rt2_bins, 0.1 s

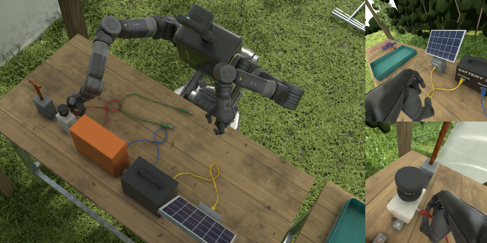R 703 -283 46, 27 17 -95, 1 -98 -18, 1, tips 18 35 106, 18 57 108, 7 45 63, -10 43 56, -22 42 51. L 517 279 248, 32 -19 -93, -50 -87 0, 15, tips 17 -26 106, 17 -68 108, 7 -43 74, -10 -40 66, -22 -39 60. Base. Camera 1232 538 1527, -45 -24 -86, -56 83 6

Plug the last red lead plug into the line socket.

0 130 128 128 128 128 128 254 128 128 128 128 128 128 128 128 128 128 128 128 128 128 128 128 128 128 128 128 128 216 128 128 128 128 128 128 128 128 128 128 128 128 128 128 128 128 128 128
